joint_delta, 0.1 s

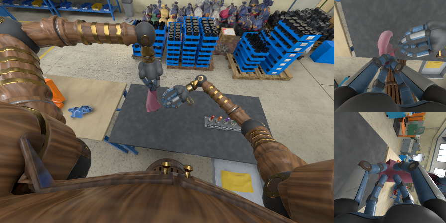R joints 36 47 -80 87 110 -79 -35, 558 90 1079, -47 78 -42, 44 62 65, 32, tips 0 -26 179, 26 0 179, 0 26 179, -26 0 179. L joints 49 98 -91 124 96 -85 -146, 556 163 1237, 0 0 -100, 75 -66 0, 0, tips 0 6 182, 13 1 184, 0 -11 184, -12 -4 181. Torso joints 514. Base. Camera 105 11 1742, 50 7 -86, 15 -99 0

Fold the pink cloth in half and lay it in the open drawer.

R501500500501500500500501t500500500i500500500m500500500r500500500 L500500500501500500500500t500479489i469499480m500532481r526504484 B500500500
